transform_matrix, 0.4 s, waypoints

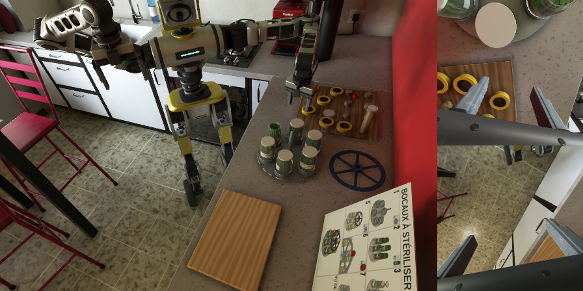R 330 -240 1298, 0 0 -100, 0 100 0, 110. L 348 375 1022, -8 6 -100, -81 -58 3, 67. Base. Camera 1106 -112 1725, -68 12 -73, 27 96 -10
right matrix: -1.000 0.000 0.000 0.330 0.000 1.000 0.002 -0.240 0.000 0.002 -1.000 1.298; gripper: 0.110
left matrix: 0.575 -0.814 -0.076 0.348 -0.813 -0.580 0.055 0.375 -0.089 0.030 -0.996 1.022; gripper: 0.067
base: 0.000 0.000 0.000

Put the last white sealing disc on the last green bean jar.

right matrix: -1.000 0.000 0.000 0.330 0.000 1.000 0.001 -0.240 0.000 0.001 -1.000 1.298
left matrix: 0.456 -0.890 -0.015 0.330 -0.890 -0.457 0.011 0.523 -0.017 0.009 -1.000 0.960
